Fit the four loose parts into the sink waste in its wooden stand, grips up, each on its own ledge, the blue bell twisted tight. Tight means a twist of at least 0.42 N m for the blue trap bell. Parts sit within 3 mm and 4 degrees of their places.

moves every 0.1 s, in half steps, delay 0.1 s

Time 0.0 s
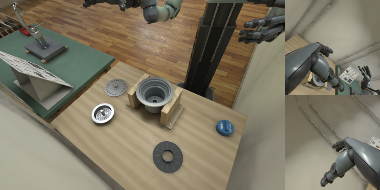C553 R468539371477498403408468523096t517487622i529606624m506607625r482607621e537593480 L570548352408508538535474590096t517513622i529394624m506393625r482393621e648601417

hold
R509508491503494506500t500506502i499494501m500494500r501494500
R523522477506484515500t500511502i499489501m500488500r501488500
R538538463511472527500t500511501i499489501m500488500r501488500
R550546451514462534500t500512500i499488500m500488500r501489500
R554550449517458538500t500510500i500495500m500495500r500495500
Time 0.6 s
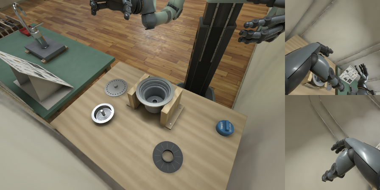C553 R476546363495503400413450502077t517500624i528593625m506594625r483594621e542595478 L570548352408508538535474590096t517513622i529394624m506393625r482393621e648601417

R552550451517456540500t500504500i500496500m500495500r500495500
R551548453517456540500t500502500m500499500r500496500
R549546454517456542500t500507500i500496500m500497500e454500484
R549544456517456542500t500502500i500498500e439494483
R549544458519456540500t500506500i500497500m500497500e428488485
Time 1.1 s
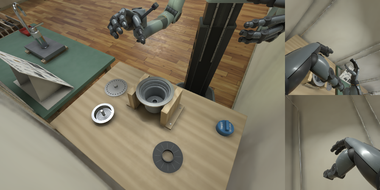C553 R491560350530525408445425462063t517509624i527587625m506589625r484588621e534596472 L570548352408508538535473590096t517513622i529394624m506393625r482393621e648601417

R551544457519458540500t500498500i500499500e419482484
R551542457517458540500e416478476
R553542459517456540500e417474468
R555544459519456542500i500501500e420470460
R557546460519458540500
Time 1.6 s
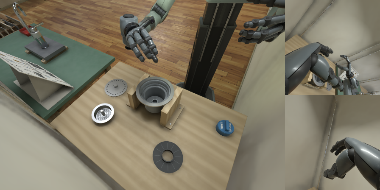C553 R508575338548557434501424435064t517507624i527587625m506587625r484588621e513590464 L570548352408508538535473590096t517513622i529394624m506393625r482393621e648601417

R562546462519458540500
R566548461517458540500
R568550463517456540500
R572554465517458540500
R576558466517460540500
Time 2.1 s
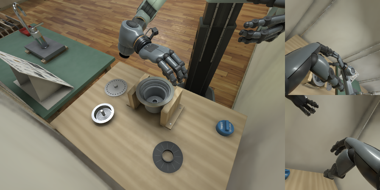C553 R524588330544581462548442434064t517507624i527587625m506587625r484588621e498581447 L570548352408508538535473590096t517513622i529394624m506393625r482393621e648601417

R581560472517462538500e485476415
R586560475514464534500e499484415
R588562479514466530500e508488418
R587562483512470529500e517492425
R587562485509476525500
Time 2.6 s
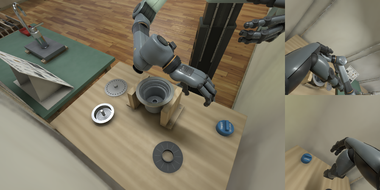C553 R546606324524596486582472450064t517507624i527587625m506587625r484588621e498576424 L570548351408508538535473590096t517513622i529394624m506393625r482393621e648601417

R587562489508480519500
R588564495508482515500
R588564497506486513500
R589564499503490512500
R587564501501492508500
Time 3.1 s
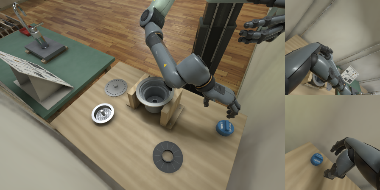C553 R570624322511599496592488462064t517507624i527587625m506587625r484588621e508578410 L570548351408508538535473590096t517513622i529394624m506393625r482393621e648601417

R583564502501494504500
R579568504501496504500
R563562504
R541554503
R518534502
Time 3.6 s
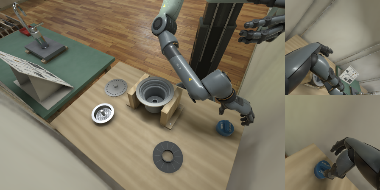C553 R588641323508600497593492465064t517507624i527587625m506587625r484588621e520583405 L570548351408508538535473590096t517513622i529394624m506393625r482393621e648601417

R504514501
hold
hold
hold
Re493494495
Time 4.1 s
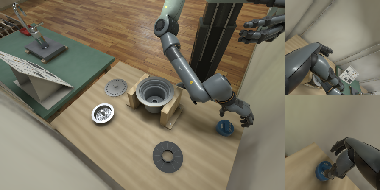C553 R589643323508600497593491465064t517507624i527587625m506587625r484588621e521583405 L570548352408508538535473590096t517513622i529394624m506393625r482393621e648601417

Re480478482
R500500500e470464474
Re470458470
Re474456471
Re478456471
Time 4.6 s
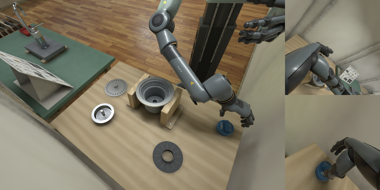C553 R589643323508600497593491465064t517507624i527587625m506587625r484588621e514574399 L570548351408508538535473590096t517513622i529394624m506393625r482393621e648601417

Re482456472
Re487458473
Re491458473
Re493460475
Re497462476
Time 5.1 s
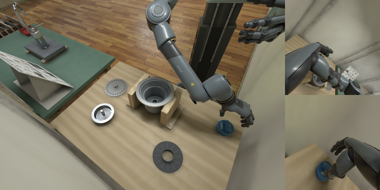C553 R589643323508600496593491465064t517507624i527587625m506587625r484588621e511563392 L570548351408508538535473590096t517513622i529394624m506393625r482393621e648601417

R500500502
hold
hold
hold
hold
R495518493502490500500t500503500i500497500m500496500r500496500
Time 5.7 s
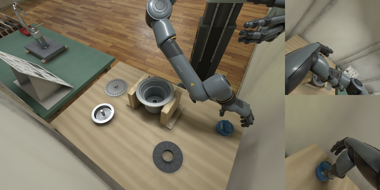C553 R589643323508600496593491465064t517507624i527587625m506587625r484588621e511560390 L570548352408508538535473590096t517513622i529394624m506393625r482393621e648601417

R490538487502484500500t500508500i499491500m500490500r501491500
R495546493500488500500t500511500i499489500m500488500r501488500
R499542496500494500500t500510500i499488500m500488500r501488500
R500532500t500510500i499488500m500488500r501488500
R500522500t500509500i499488500m500488500r501488500
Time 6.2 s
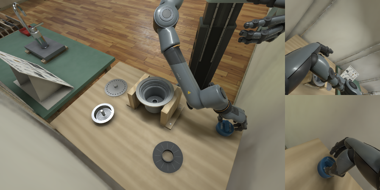C553 R587654321509600499596491473037t517519624i526573625m506572625r485572621e519568391 L570548351408508538535473590096t517513622i529394624m506393625r482393621e648601417

R500510500t500510500i499487500m500488500r501488500
Rt500511500m500494500
Rt500511500i499494500m500494500r501494500
Rt500503499i500496499m500497499r500496500
Rt501511496i499491497m500493498
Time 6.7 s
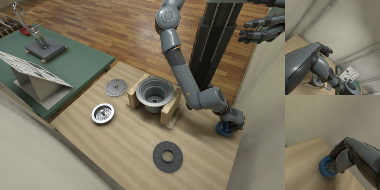C553 R587655321508600498596492473011t517533624i525560625m506560625r486559621e520569391 L570548351408508538535473590096t517513622i529394624m506393625r482393621e648601417

R500496500t501513495i499489497m500493498r501491500
R496476501t501516495i499490497m500493498
R489450505t502519493i499488496m500493498r500495498
R470430514i499489496m500495498r500495498
R449424525500502500500t501516495i499491497
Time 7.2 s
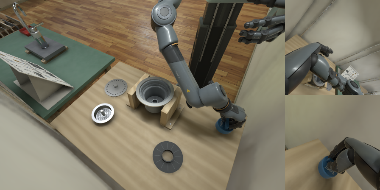C553 R584646323508600498596492473007t517533623i524557625m506556624r487554621e512562391 L570548351408508538535473590096t517513622i529394624m506393625r482393621e648601417

R435426530t501513496i499492497m500497498r500498499
R428432535502502500500t500511497m500497499r500498499
R426434536502502500500t500509497i500494498m500498499
R428434533502502500500t500507498i500495498r500499499
R426434534502502500500t500507498m500499499
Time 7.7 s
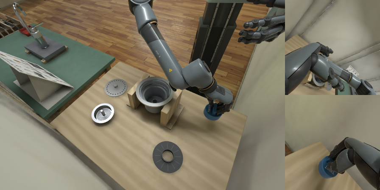C553 R565627332508600497595492471008t517532623i524557625m506556624r487554621e492548403 L570548351408508538535473590096t517513622i529394624m506393625r482393621e648601417

R426436536502502500500t500506498
R422442536t500507498i500496499
R416452539502502500500t500510497i500495498m500498499
R411470542t500512496i500494498
R407486544500502498500t500513496
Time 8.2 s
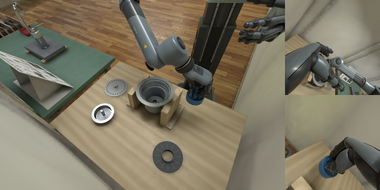C553 R544613342508600497595492469008t517532623i524557624m506556624r487554621e480536420 L570548351408508538535473590096t517513622i529394624m506393625r482393621e648601417

R407496544500504498500m500497499r500499500
R405498544t501513496i499493498
R405500544502502500500
R407504542r500498499
R414520539500502500500t501511497r500497499
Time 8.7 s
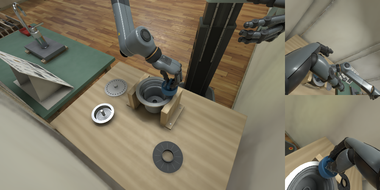C553 R518612354509600497594491466007t517533623i524557625m506556624r487555622e476529437 L570548352408508538535474590096t517513622i529394624m506393625r482393621e648601417

R428536535
R456544522500502502500t500510498i500494498r500498499
R483544508t500509498m500498499
R498528500
Rt500508497i500495498
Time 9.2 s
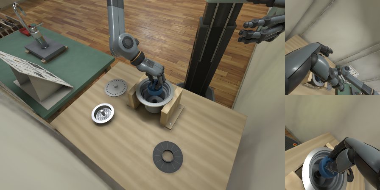C553 R507622359508600497593491465008t517532623i524557625m506556624r487554621e476532440 L570548351408508538535473590096t517513622i529394624m506393625r482393621e648601417

Rt500507498i500496498r500499500
R500498502t500506498
Rt500508498i500496499
Rt501511497i500495499r500498499
R500510498t501518494i499491497m500496498r500497499
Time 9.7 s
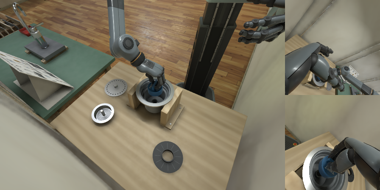C553 R507622359508600497593492465008t517532623i524557625m506556624r487554621e476532440 L570548352408508538535473590096t517513622i529394624m506393625r482393621e648601417

R499528496500500502500t503526490i499485494m500493497r500496498
R499548494t503526490
R499566494502500504500t503527489i499484493m500492496
R499572494e509540473
R499566496
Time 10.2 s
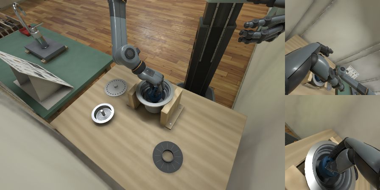C553 R507636358506600499593494465006t517533623i524557625m506555624r487554621e477541435 L570548352408508538535473590096t517513622i529394624m506393625r482393621e648601417

R500554498
R500544502
R500532502
R502522502
R502514500
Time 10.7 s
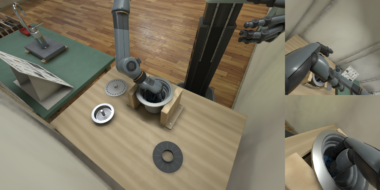C553 R507647358506600499594494465006t517533623i524557625m506555624r487554621e479548432 L570548352408508538535474590096t517513622i529394624m506393625r482393621e648601417

hold
Rt502526490m500492497
hold
hold
R502502498500518500500
R503502496500538500500
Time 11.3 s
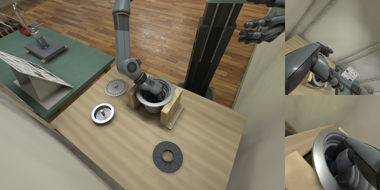C553 R507648357505600498590494457006t517533623i524556625m506555624r487554621e479548433 L570548352408508538535473590096t517513622i529394624m506393625r482393621e648601417

R505502495500552502500
R505502493500564502500
R505504491500570500500
R503504492500570500500
R503504492500568500500
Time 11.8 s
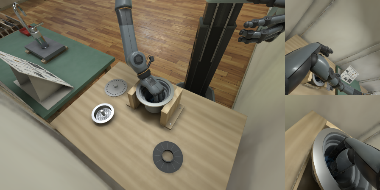C553 R508648356503600496550495413006t517533623i524556624m506555624r487554621e477545442 L570548352408508538535474590096t517513622i529394624m506393625r482393621e648601417

R501504490500568500500
R501504490500570502500
R501504490500570502500
R499504490500568500500
R499504490500566500500
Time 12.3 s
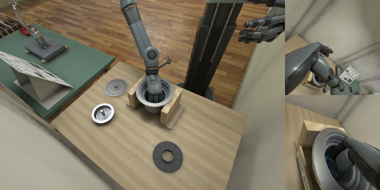C553 R508648354500600495494495400006t516532623i524555624m506555624r487555621e478545443 L570548352408508538535474590096t517513622i529394624m506393625r482393621e648601417

R499504490500562502500t504527489i499487494m500492496
R497504490500558502500
R497506492500552500500i499489496e512532482
R497506492500548500500
R495506493500542500500t508529489i499492497m500492496r500492497
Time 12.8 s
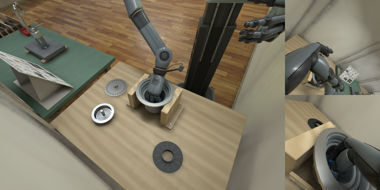C553 R508648353497600495447494416007t513530623i524551623m506555624r486559622e480553439 L570548352408508538535474590096t517513622i529394624m506393625r482393621e648601417

R495506495500536500500
R495506495500530500500t510530489i500494497r501491496
R497506494500526500500
R498506496500520500500
R498504496500516500500t512530489i500496499
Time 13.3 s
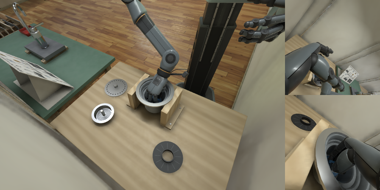C553 R507648352496600496428495430007t512530623i524550623m506556625r486562623e482558437 L570548352408508538535474590096t517513622i529394624m506393625r482393621e648601417

R498500496
R498496496
Rt514531488r501489495
R498496496498506500500i500497498
Rt515531488
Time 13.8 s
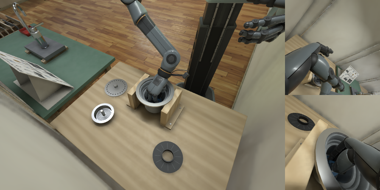C553 R507648352496600497427495432007t512530624i524550623m506556625r486563622e482558437 L570548352408508538535473590096t517513622i529394624m506393625r482393621e648601417

hold
Rt511524492i500498499m500493496r500493497
Rt504508498i500499500m500498499r500497499
R498494496t500499500i500501500m500501500r500501500
Rt500499500i500501500m500501500r500501500
R500490498t500499500i500503500m500502500r500502500
R502478498t501500499i500503500m500503500r500503500
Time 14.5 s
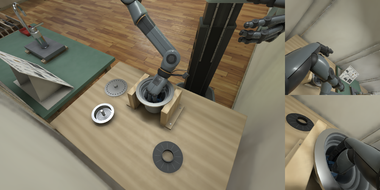C553 R507647352496600496426494434012t511526624i524551623m506557625r486564622e482558437 L570548351408508538535473590096t517513622i529394624m506393625r482393621e648601417

R500460498t502498499i501507501m500506500r500504500e490474497
R500436500t504501500i501509502r500500499e484460502
R500418500t504502500i501508501r500498499e481450508
R500412500t503505501i500505501e483448508
R500416500t502504500i500503500r500498499e487450506
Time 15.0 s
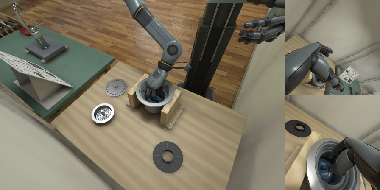C553 R507631352496600496425494434019t515526623i525561624m506563625r486565622e478547438 L570548351408508538535473590096t517513622i529394624m506393625r482393621e648601417

R500436500
R500456500i500501500
R500476500
hold
hold
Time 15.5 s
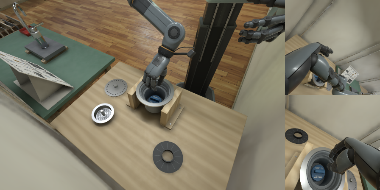C553 R507618352496600496425494434017t516530623i525563624m506563625r486564621e477541439 L570548351408508538535473590096t517513622i529394624m506393625r482393621e648601417

hold
Rt500499501i500502501
Rt500490502i501513503m500493494r500495498
Rt500475502i502525503m500482477r501483485
Rt501467500i503535499m500481461r502475466
Rt501468497i503528497m500489460r501481456
Rt501479496i502518496m500497477r500495464
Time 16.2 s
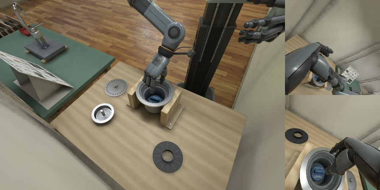C553 R507618352496600496425494434049t516503626i528593627m506544594r487542597e477541439 L570548352408508538535473590096t517513622i529394624m506393625r482393621e648601417

Rt500489497m500499491r500501482
Rm500500495r500500493
Rm500501496r500500496
R488500500500504500500t500506502i500495501
R463500497498512498500t500511502i499489501
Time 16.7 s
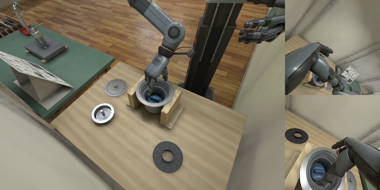C553 R507618352496600496425494434070t517487622i529603624m506544575r487540568e477541440 L570548352408508538535473590096t517513622i529394624m506393625r482393621e648601417

R435500496494526497500t500511501i499490500
R411500495490538497500t500512500i499492499
R401500494485546496500t500502500i500502499
R397500495483554496500t500509501i500494501m500500499r500500499e499490504
R401500496483556496500t500503500i500498500m500499500r500499500
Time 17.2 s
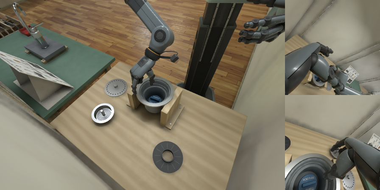C553 R486619350497599488408493462051t517501624i528592625m506544575r487541567e476538442 L570548352408508538535473590096t517513622i529394624m506393625r482393621e648601417

R407500496483556496500t500506500i500494500m500500499r500500499
R411502495485556494500t500515499i499486499m500500497r500500497
R411502495485556494500t501527497i498474497m500500497r500500497
R413506495483556496500t500496500i501504500m500500501r500500501
R419516496483556496500i501513500
